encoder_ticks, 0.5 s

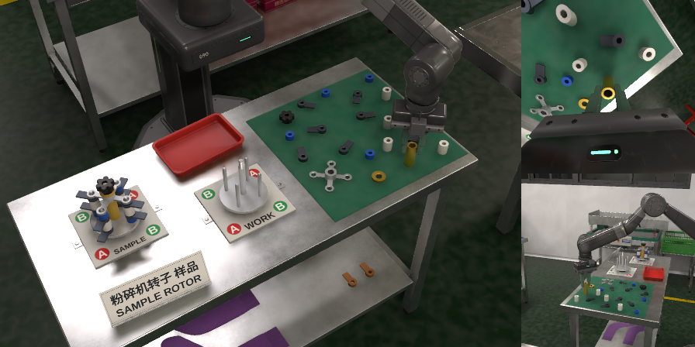R joints -18 70 44 0 66 61, 742 150 766, -1 0 -100, 68 73 0, 23. Torso joints 413. Base. Camera 1450 -664 1802, -59 35 -73, 54 84 -3
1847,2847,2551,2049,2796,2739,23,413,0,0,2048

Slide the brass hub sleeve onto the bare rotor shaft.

1877,2781,2605,2048,2810,2746,17,413,0,0,2048
